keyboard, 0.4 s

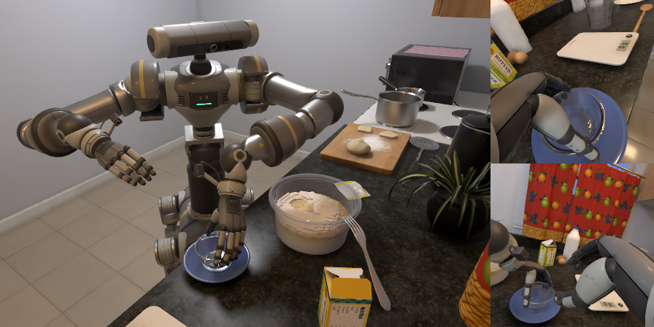R -213 352 621, 70 72 -7, 43 -49 -76, 44, tips 13 11 104, 18 67 105, 4 68 105, -11 68 102, -23 70 92. L -74 503 562, -40 91 -14, -32 1 95, 81, tips 13 11 103, 18 -89 104, 3 -86 106, -10 -84 103, -23 -83 88. Camera 551, 0 47 88, 100 1 0

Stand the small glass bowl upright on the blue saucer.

L> thumb 0 15 -5 index 1 -8 -2 middle 0 -7 0 ring 0 -4 0 little 0 -2 -1
